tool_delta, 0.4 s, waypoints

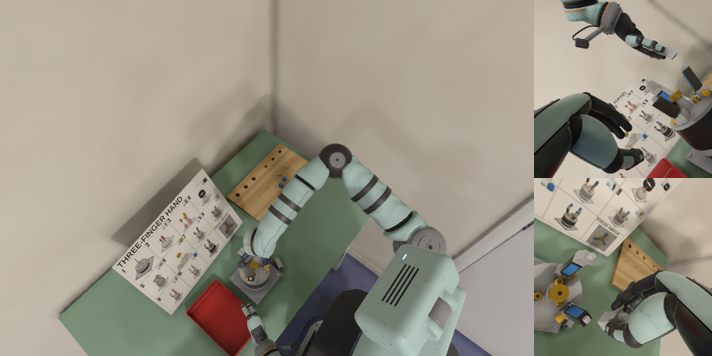R -17 1068 412, 33 93 -14, -33 25 91, 13, tips 13 27 104, 21 53 105, 5 53 105. L -71 1131 229, -36 72 60, 37 70 -61, 24, tips 13 -21 104, 18 -58 105, 4 -58 105. Base. Camera 2086, -1 85 53, 100 1 0

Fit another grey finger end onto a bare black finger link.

R511491514501501500487t501511497i498494498m500494498 L500500500500500500499t500500500i500500501m500500500 B500500500
